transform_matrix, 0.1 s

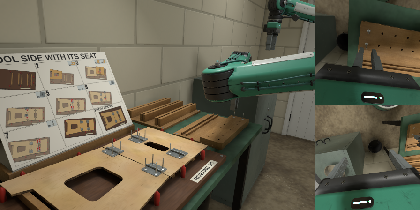R 458 -346 319, 0 0 -100, 0 100 0, 110. L 513 -37 60, 0 0 -100, 1 100 0, 20. Base. Camera 218 972 338, 56 -78 -27, -81 -59 4
right matrix: -1.000 0.000 -0.002 0.458 0.000 1.000 0.002 -0.346 0.002 0.002 -1.000 0.319; gripper: 0.110
left matrix: -1.000 0.005 0.001 0.513 0.005 1.000 0.003 -0.037 -0.001 0.003 -1.000 0.060; gripper: 0.020
base: 0.000 0.000 0.000

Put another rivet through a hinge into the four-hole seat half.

right matrix: -1.000 0.000 -0.002 0.458 0.000 1.000 0.000 -0.345 0.002 0.000 -1.000 0.319
left matrix: -1.000 0.006 0.003 0.511 0.006 1.000 -0.003 -0.042 -0.003 -0.003 -1.000 0.041
